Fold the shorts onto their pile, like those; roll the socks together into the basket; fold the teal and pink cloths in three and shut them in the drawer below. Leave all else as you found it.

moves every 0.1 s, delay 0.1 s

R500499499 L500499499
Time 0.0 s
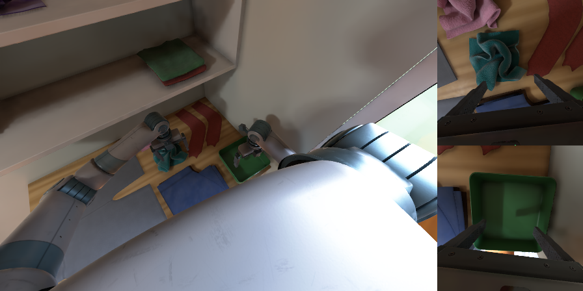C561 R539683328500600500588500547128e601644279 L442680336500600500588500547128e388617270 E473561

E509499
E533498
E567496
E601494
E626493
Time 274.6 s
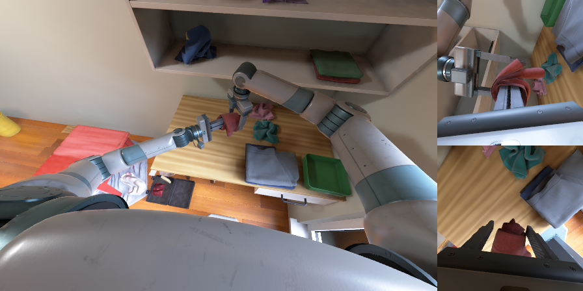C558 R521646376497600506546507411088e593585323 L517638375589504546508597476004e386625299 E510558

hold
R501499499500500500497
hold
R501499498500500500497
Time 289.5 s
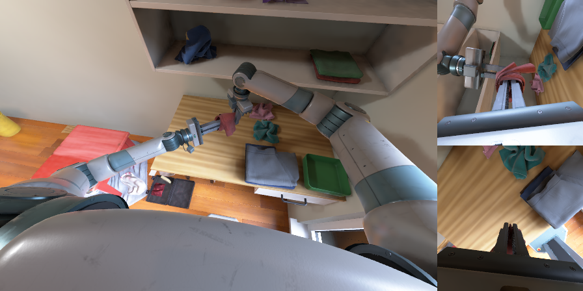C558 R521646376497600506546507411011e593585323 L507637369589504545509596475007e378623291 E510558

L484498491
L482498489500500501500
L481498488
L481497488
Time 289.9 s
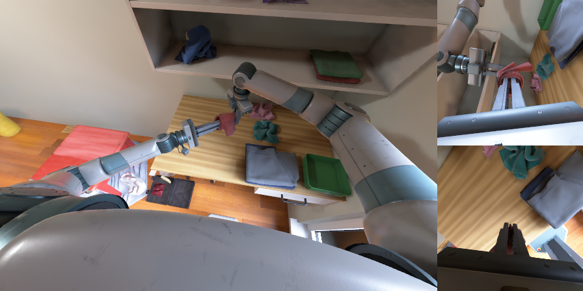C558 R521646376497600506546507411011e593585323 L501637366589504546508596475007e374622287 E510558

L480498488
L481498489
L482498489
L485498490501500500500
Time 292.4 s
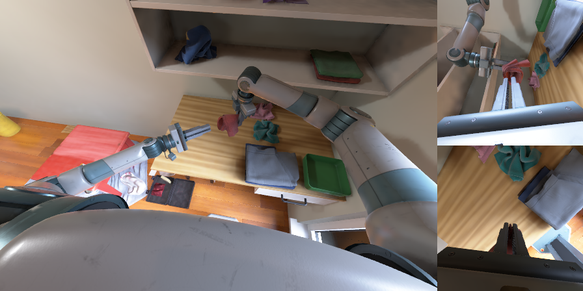C558 R527650376497600509539509409011e597587321 L490636360589504546508597475007e365618276 E510558

R535519495503509501500
R538521494503509500500
R540522494503510500500
R541522494504510501500
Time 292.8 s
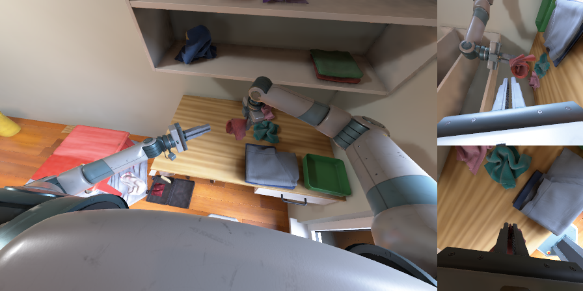C558 R541658374498599513528513405011e609592313 L490636360589504546508597475007e365618276 E510558

R542522494504509501500
R544521493504509501500e530508475
R545520493503509501500e529506475
R546518492503509501500e528505474
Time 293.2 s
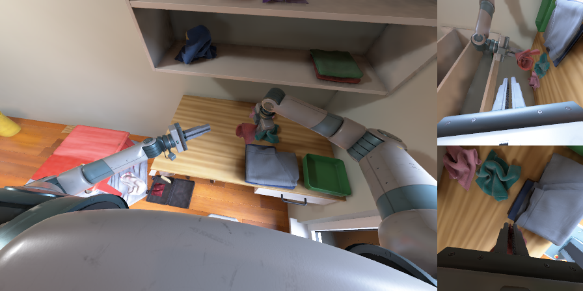C558 R553664373498598517518517403011e617595306 L490636360589504546508597475007e365618276 E510558

R546517492503509500500e527505473
R548514491505511500500e528504471
R550513489506513499500e528504469
R555511486507514499500e530503465
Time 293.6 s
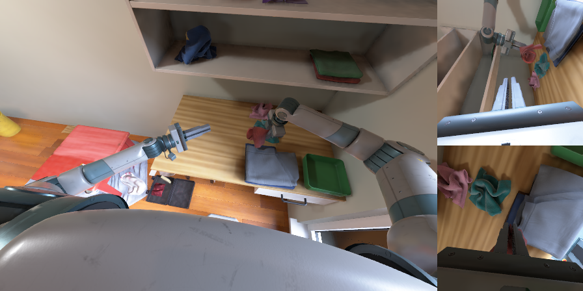C558 R570671371500598522506522403010e628597297 L490636360589505546508597475007e365618276 E510558

R558511483507514499500e531501462
R562511480507514499500e532499459
R565511478506514498500e531497457
R565510477506515498500e529496456
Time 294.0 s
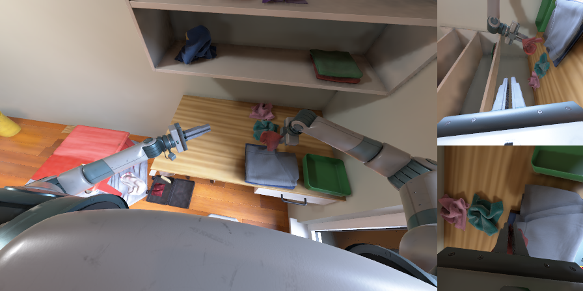C558 R590675365506596529490530405010e639597283 L489636361589505546508597475007e365618276 E510558

R565509476507515498500e527494456
R564509475507514499497e525493456
R562508475507514499500e523491458
R559507477507514499500
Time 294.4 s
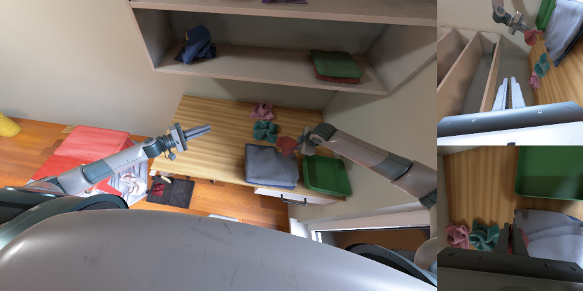C558 R612679357513593535475537411009e649595268 L489636361589505546508597475007e365618277 E510558

R554506479507515498500
R547506482506515498500
R539504485506514498500
R525502490504509499500
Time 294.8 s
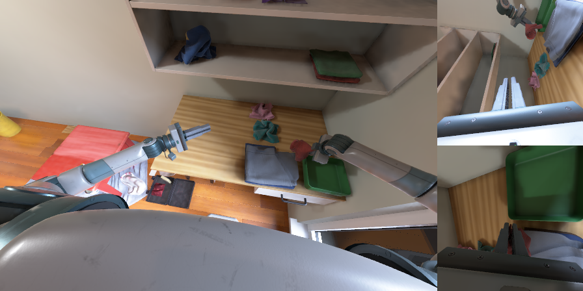C558 R631681351521590539460544419009e655593255 L489636361589505546508597475007e365618277 E510558

R513501494
R503499498
hold
hold
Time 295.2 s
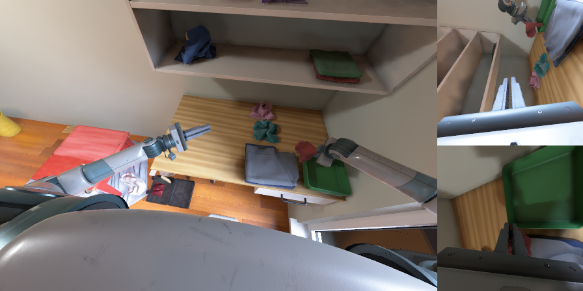C558 R636682349524589540456546423009e656592251 L489636361589505546508597475007e365618277 E510558

hold
hold
R499499500
hold
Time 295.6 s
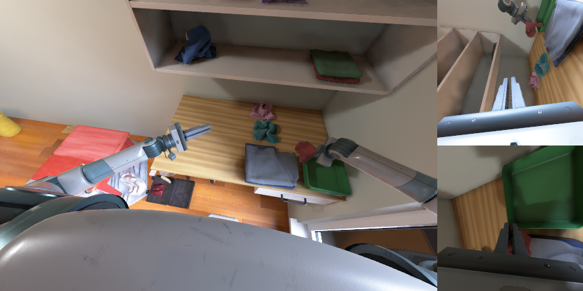C558 R636682349524589540456546423009e656592251 L489636361589505546508597475007e365618277 E510558

hold
R499499499
hold
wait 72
Re497508497
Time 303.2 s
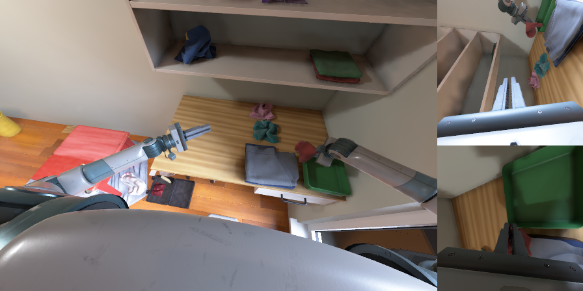C558 R636682349524589540456546423009e656592251 L489636361589505546508597475007e365618277 E510558

Re493518492
R499499499e490525488
Re489527488
Re488528488
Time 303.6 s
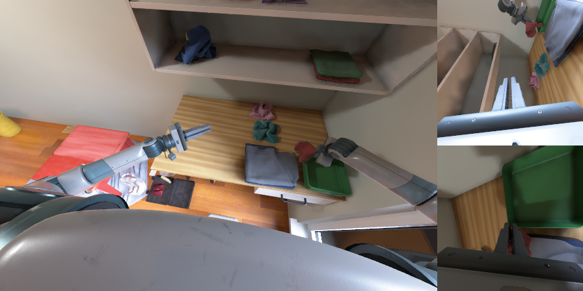C558 R635682349524589540456546423009e655597249 L489636361589505546508597475007e365618277 E510558

Re486529488
Re484530488
Re481531489
Re479532490
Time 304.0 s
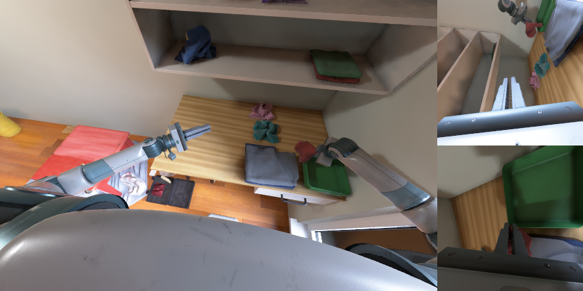C558 R635682349523589540456546423009e650606244 L489636361589505546508597475007e365618277 E510558

Re477533490
Re475534491
Re472534493
Re470535494
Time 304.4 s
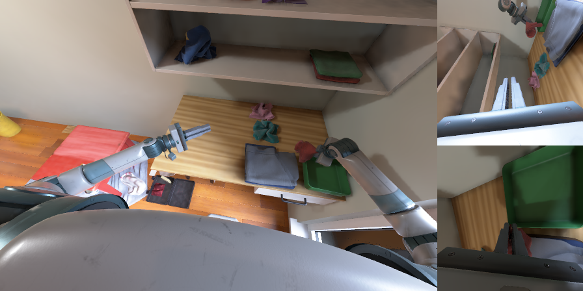C558 R636682349523589540456546423009e643617241 L489636361589505546508597475007e365618277 E510558

Re467534496
Re465534498
Re462533500
Re469526501
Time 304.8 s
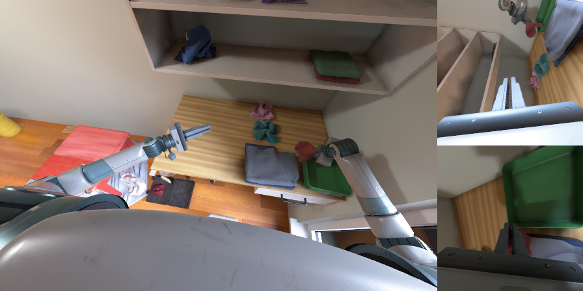C558 R636682349523589540456546423009e632629238 L489636361589505546508597475007e365618277 E510558

hold
hold
hold
hold
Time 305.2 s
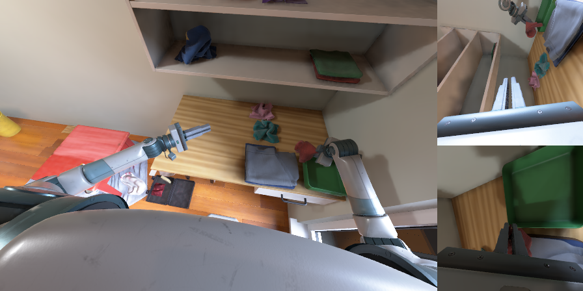C558 R636682349524589540456546423009e625635238 L490636361589505546508597475007e365618277 E510558

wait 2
R510500493502502499500
R520501487503504498500
R532503480504506498500
R539503476504506498500
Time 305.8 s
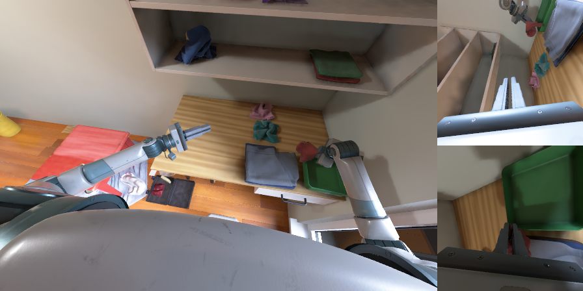C558 R639682347526588541455548424009e625635236 L490636361589505546508597475007e365618277 E510558

R544504474504506498500
R545505473504506498500e511491471
R542506475504506498500e509491474
R539506477504506497500e507493477
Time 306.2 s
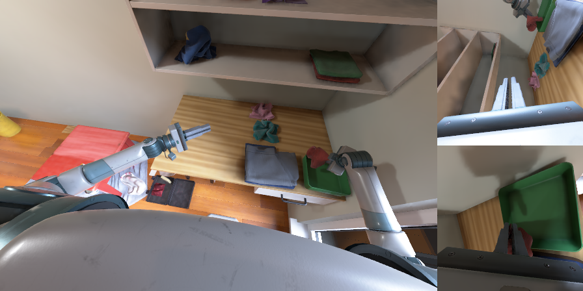C558 R653684340530585543451552430009e628633226 L489636361589505546508597475007e365618277 E510558

R530507482504506497500
R522508486504506497500
R512511492
R505516496
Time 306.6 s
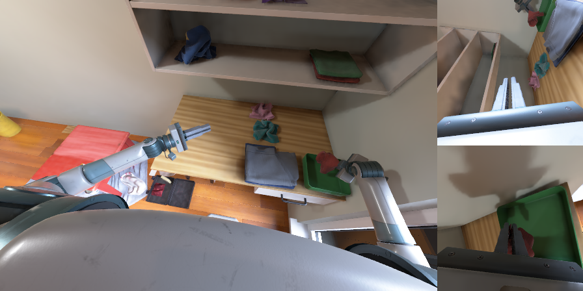C558 R664687333536582544448557436009e629632219 L489636361589505546508597475007e365618277 E510558

R501521499
R499525500
R499525499
R499522499e493505503
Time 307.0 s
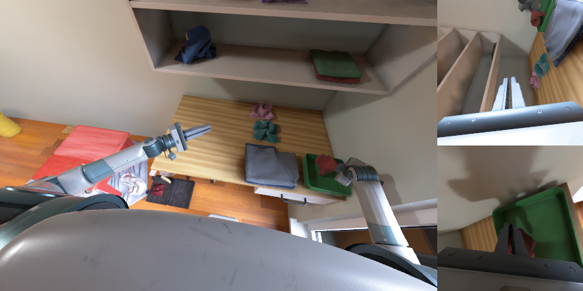C558 R666694332537582544448558437009e626634219 L490636361589505546508597475007e365618277 E510558

R498517497
R496514495
R493511492
R491510489
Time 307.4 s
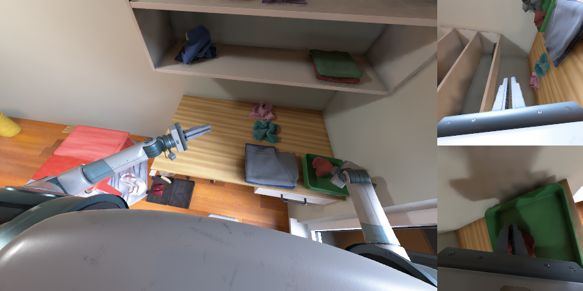C558 R665701332537582544448558437009e624636219 L489636361589505546508597475007e365618277 E510558

R490508487
R489508486
R490506488
R491505490
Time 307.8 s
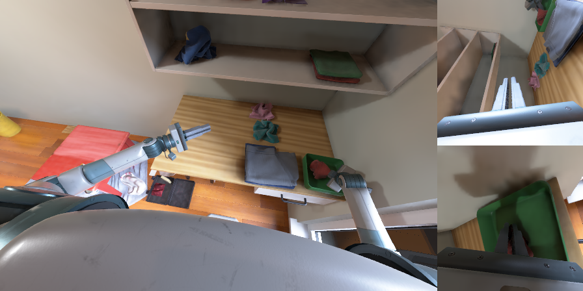C558 R662705327537582544448558437009e621638214 L490636361589505546508597475007e365618277 E510558

R495503493
hold
hold
hold
